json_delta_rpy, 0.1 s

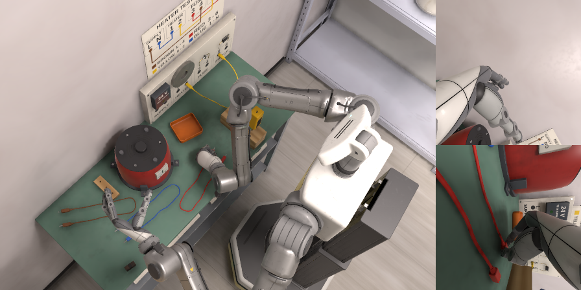R 496 11 15, 16 -71 -69, 98 17 5, 0, tips 17 38 134, 18 60 135, 7 47 74, -11 43 65. L 527 417 447, 57 -81 15, -82 -57 3, 104, tips 9 10 133, 25 -112 135, 7 -113 135, -11 -113 131. Base. Camera 135 641 1755, 19 -36 -92, -81 -58 6

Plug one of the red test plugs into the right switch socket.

{"right": {"position": {"x": 1.0, "y": 1.3, "z": 15.3}, "rotation": {"roll": -0.1, "pitch": 0.0, "yaw": 0.3}, "thumb": {"thumb_x": -0.3, "thumb_y": -2.7, "thumb_z": 3.0}, "index": {"index_x": -0.9, "index_y": 2.5, "index_z": 2.9}}}
